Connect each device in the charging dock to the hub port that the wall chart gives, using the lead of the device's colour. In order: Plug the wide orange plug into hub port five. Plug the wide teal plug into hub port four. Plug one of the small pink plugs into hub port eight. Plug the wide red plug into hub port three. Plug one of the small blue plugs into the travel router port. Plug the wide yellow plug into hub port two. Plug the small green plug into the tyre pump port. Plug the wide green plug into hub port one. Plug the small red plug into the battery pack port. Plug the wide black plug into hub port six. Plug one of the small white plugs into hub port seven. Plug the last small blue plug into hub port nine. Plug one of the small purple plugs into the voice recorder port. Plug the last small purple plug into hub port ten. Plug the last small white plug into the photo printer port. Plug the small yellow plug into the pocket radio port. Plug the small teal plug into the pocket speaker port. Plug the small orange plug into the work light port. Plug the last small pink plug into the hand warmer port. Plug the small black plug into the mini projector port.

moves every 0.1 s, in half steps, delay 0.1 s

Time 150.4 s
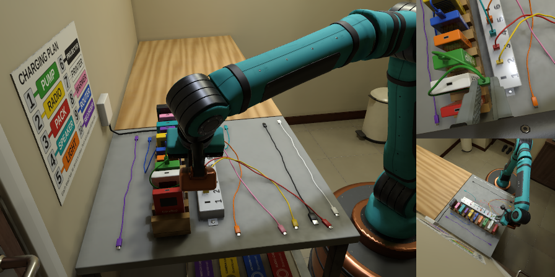C532 R490614399490584553599505511015

R521598508
R510588503
R506572503
R502550500
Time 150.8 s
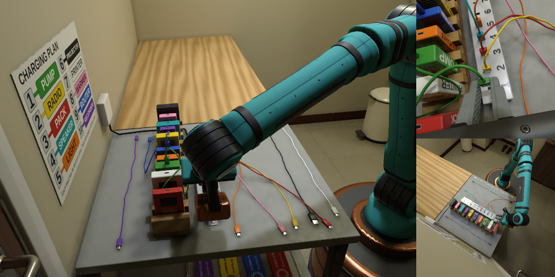C532 R494629400492579561599502511015

R502532502
R502516502
R502506502
hold
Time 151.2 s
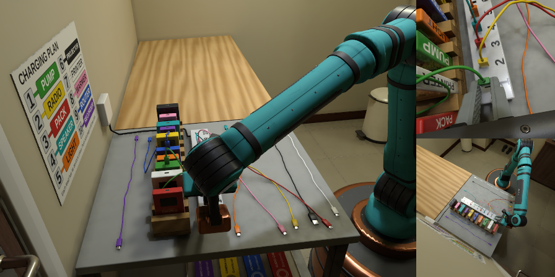C532 R494634400492579561599501511015

hold
hold
R502502502
R502506502
R502510502
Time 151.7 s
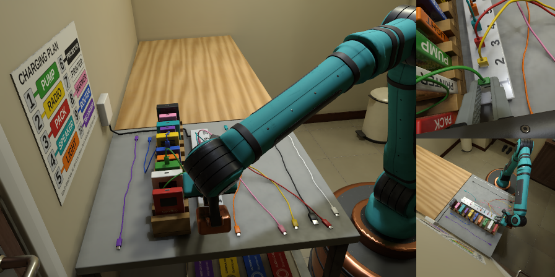C532 R494635400492579561599502511015

R502512502
R502512502
R502512502
R502512502
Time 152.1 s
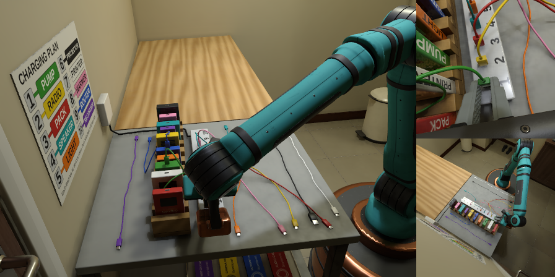C532 R494637400492579561599501511015

R502512502
R502514502
R502516502
R502516502
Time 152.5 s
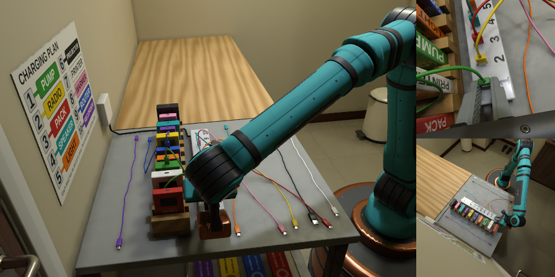C532 R494639400491579561599502511015

R502518502
R502518502
R502514502498500498500
R502504502
